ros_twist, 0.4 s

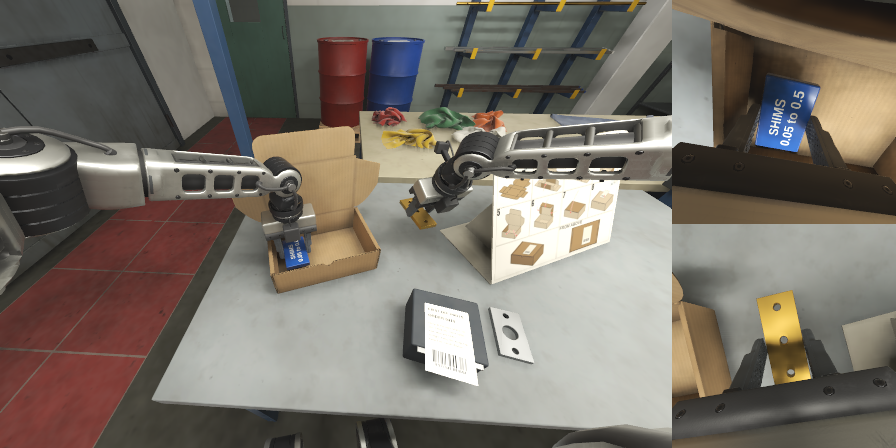R 522 -282 110, 42 5 -91, 12 -99 1, 44. L 490 40 43, -1 0 -100, 15 -99 0, 55. Base. Head -8 44. Camera 122 -12 478, 71 -10 -69, -14 -99 0

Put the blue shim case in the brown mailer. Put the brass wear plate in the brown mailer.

right_twist: {linear: {x: 0.000, y: 0.000, z: 0.000}, angular: {x: 0.00, y: 0.00, z: 0.00}}
right_gripper: {position: 0.034}
left_twist: {linear: {x: 0.000, y: 0.001, z: -0.054}, angular: {x: 0.00, y: 0.01, z: 0.00}}
left_gripper: {position: 0.070}
cmd_vel: {linear: {x: 0.000, y: 0.000}, angular: {z: 0.000}}
head: {pan: 0.00, tilt: 0.00}
